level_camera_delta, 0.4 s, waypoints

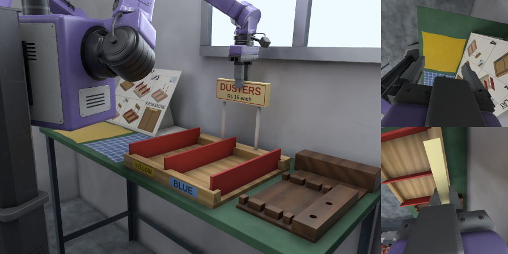R 170 112 1012, 0 100 0, 72 0 70, 23. L -485 99 1374, 0 100 0, 73 0 68, 94. Base. Camera 349, 0 25 97, 100 -2 0

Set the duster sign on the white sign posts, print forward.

R500508502500500500477 L500500500 B500500500
